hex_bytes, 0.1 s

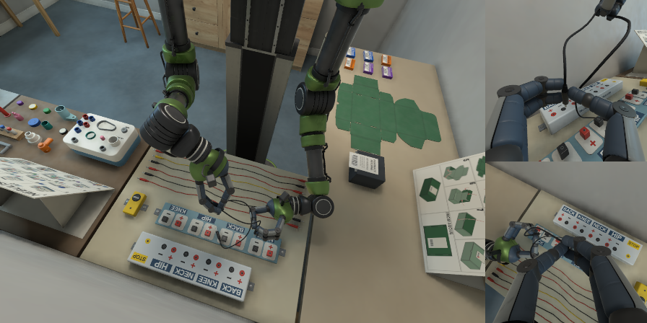R -31 546 200, 18 82 -55, -95 0 -31, 0, tips 0 -6 146, 12 2 147, -12 2 147. L 73 658 168, -76 -17 -63, -65 27 71, 3, tips 0 10 128, 12 -10 130, -12 -11 131. Base. Camera 810, 5 85 52, 100 -6 0

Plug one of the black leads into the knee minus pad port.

7CD8587E6800800800FFF8007BD820800840813800840813800800800800800800FFF800800800800800800800800800800800800
